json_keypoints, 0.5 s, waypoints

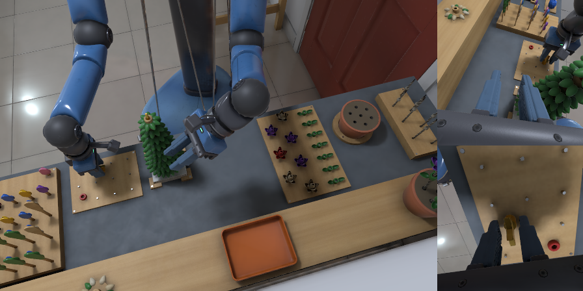R 573 -163 36, 0 0 -100, 92 38 0, 28. L 599 96 233, 40 -70 -60, -87 -50 0, 28. Base. Camera 867 241 883, -43 -7 -90, -12 99 -2
{"right": {"points": [573.2, -162.9, 156.3, 551.1, -172.4, 36.3, 595.1, -154.1, 36.3]}, "left": {"points": [551.0, 179.2, 305.1, 578.4, 83.8, 233.5, 619.9, 107.8, 233.5]}, "base": [0.0, 0.0, 0.000]}

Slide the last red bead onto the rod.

{"right": {"points": [572.9, -162.8, 201.5, 551.0, -172.3, 81.5, 595.0, -154.0, 81.5]}}
